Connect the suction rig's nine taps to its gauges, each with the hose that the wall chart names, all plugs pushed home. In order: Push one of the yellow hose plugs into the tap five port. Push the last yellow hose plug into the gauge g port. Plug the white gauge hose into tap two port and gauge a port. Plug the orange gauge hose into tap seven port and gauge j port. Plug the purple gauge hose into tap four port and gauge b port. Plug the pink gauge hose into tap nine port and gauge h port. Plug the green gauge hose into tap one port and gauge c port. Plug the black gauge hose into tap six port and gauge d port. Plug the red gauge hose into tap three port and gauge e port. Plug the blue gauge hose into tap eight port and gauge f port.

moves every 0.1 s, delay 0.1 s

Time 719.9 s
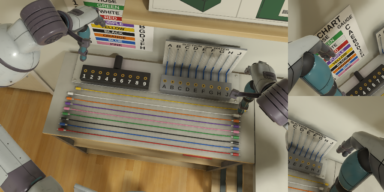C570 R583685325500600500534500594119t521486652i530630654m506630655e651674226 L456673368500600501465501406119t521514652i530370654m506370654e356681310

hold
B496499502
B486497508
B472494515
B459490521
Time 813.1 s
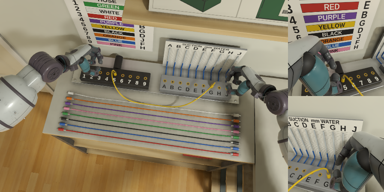C570 R587735351451587508515499599003t524542633i527575635m509554593e638693209 L451726369546588493486499401003t524458633i526425635m508446593e351681256

R510494483497500481500 L474502489502500518500e494484491
R510497482497500481500 L473504488502501518500e494486491
R509500481497499482500 L473507487502501518500e494490492
R509504481497499482500 L473511487502500518500e494492492
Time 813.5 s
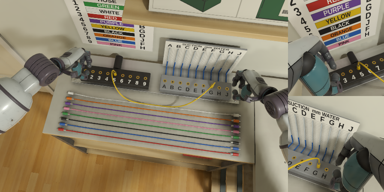C570 R593734343477597504515499599003t524542633i527575635m509554593e640686205 L438728365522598497486500401003t524458633i526425635m508446593e348676252

R508507481497500481500 L474512488502500518500
R508513481497500481500 L474517487501500518500
R507517483497500482500 L477520488501500518500
R506521485497500482500e499496501 L479525489502500518500
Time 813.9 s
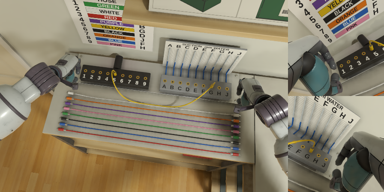C570 R598738335504600501515499599003t524542633i527575635m509554593e641684203 L425734360496600500487500401003t524458633i527425635m508446593e345674249

R504526487497500482500e497498505 L483528491502500518500
R502529490497500483500e495501509 L487531492501500517500e507499507
R501530493497500486500e495505510 L492531495501500514500
R500526497498500491500e496505508 L497526498501500509500
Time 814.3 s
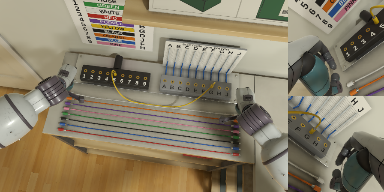C570 R601748329528596497515499599003t524542633i527575635m509554593e639684206 L417746357471596504487500401003t524458633i527425635m508446593e347675250

R500520498e497505506 L499521498
L500509499
R500502499
hold
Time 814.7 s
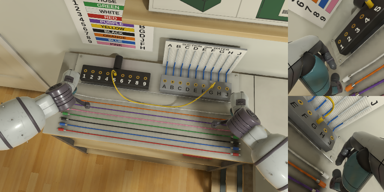C570 R601755328534594495515500599003t524542633i527575635m509554593e639685207 L416753356466594504487500401003t524458633i527425635m508446593e348676251

L500500500
R498504501500500499500 L501504500500501501500
R496512501500499498500 L503512500501502502500
R495519501500499498500 L504519499501503502500
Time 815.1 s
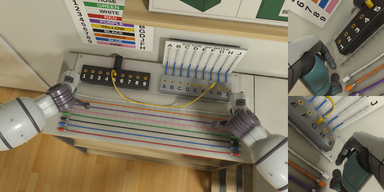C570 R601755328534594495515499599003t524542633i527575635m509554593e639686207 L416753356466594504487500401003t524458633i527425635m508446593e348676251

R496522501500500498500 L504521499501503502500
R497521501501500498500 L503520499501503501500
R498519501e498506504 L502518500
R498515500e497502505 L500516500
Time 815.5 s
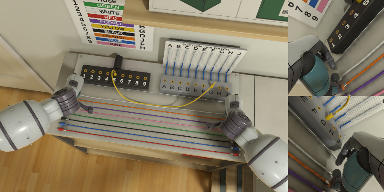C570 R599765329537593496514499599003t524542633i527575635m509554593e637690210 L418763356463593507482501402003t524458633i527425635m508446593e349680253

R499512500 L500512500
R500510500 L500510499
R501508500 L500508499
R501507500 L500506500
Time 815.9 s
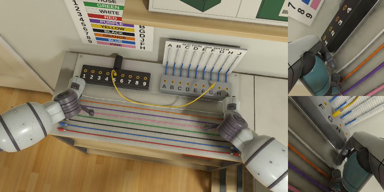C570 R599769329537593497514498599002t524542633i527575635m509554593e637691211 L418767356463593508482501402003t524458633i527425635m508446593e349682254

R501504501499500499500 L500503501
L500502501500500501500
R500503501499500500500 Lt500501501e501497501
Ri500502501
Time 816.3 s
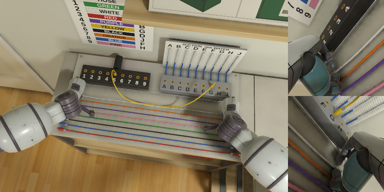C570 R599770329538592497514498599002t524542633i527574635m509554593e637691211 L418768356463592508482501402002t524458633i527425635m508446593e349682254

hold
hold
R501503501t500499501
L500503501
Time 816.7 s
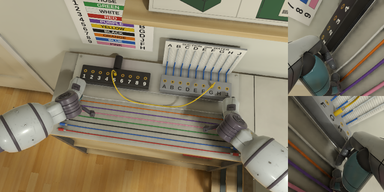C570 R599770329538593497514498599002t524542633i527574635m509554593e637691211 L418768356463592508482501402002t524458633i527425635m508446593e350682254

Ri499503501 L499504501
L499505501
hold
L499505500
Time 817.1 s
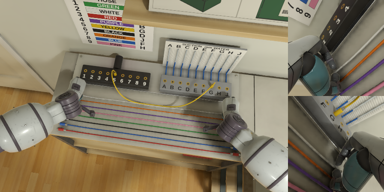C570 R599770329538593497514498599002t524542633i527574635m509554593e637691211 L418769356463592508482501402002t524458633i527425635m508446593e350682254

hold
Li500500501
Ri499503502 Lt499502501
Ri499504502
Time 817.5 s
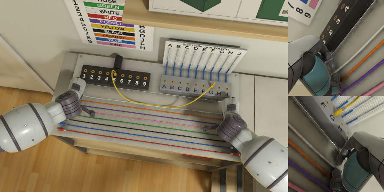C570 R599770329538593497514498599002t524542633i527574635m509554593e637691211 L418768356463592508482501402002t524458633i527425635m508446593e349682254

R501504501
R501506501t501499500
hold
R501506501 Li500499501
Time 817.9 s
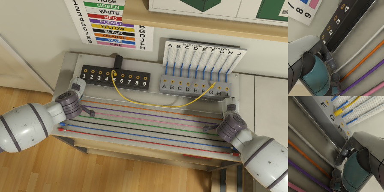C570 R599770329538593497514498599002t524542633i527574635m509554593e637691211 L418768356463593508482501402003t524459633i527425635m508446593e350682254

hold
Lt500501501
hold
Ri499505503
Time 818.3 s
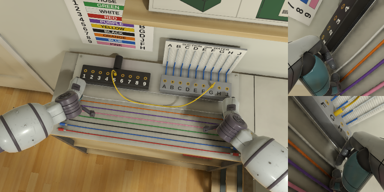C570 R599770329538593497514498599002t524541633i527574635m509554593e637691211 L418768356463592508482501402003t524458633i527425635m508446593e350682254

Rt500499501
hold
Rt500503500i500499501 Lt500498501i500503501
Rt500505500i500496501 Lt500495500i500505500
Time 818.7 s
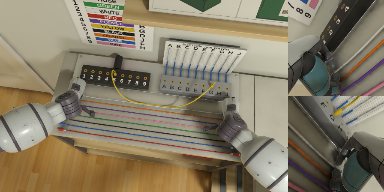C570 R599770329538593497514498599002t524541633i527575635m509554593e637691211 L418768356463593508482501402003t524458633i527425635m508446593e349682254

hold
Rt500504500i501495500 Lt500496500i501505500
Rt500503500i501495500 Lt500497500i500504501
Rt500503500 Lt500497500i500504501
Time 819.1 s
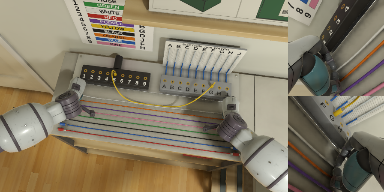C570 R599770329538593497514498599000t524547633i527570635m509554593e637691211 L418769356463593508482501402000t524453633i527430635m508446593e349682254

Rt500503500i500496501 Lt500499499i500502500
Rt500504500 L499506500t502490494i502510495m500500497
Ri500496501 Lt503482489i503517490m500501496
Rt500500499i500499500 Lt504479487i504520488
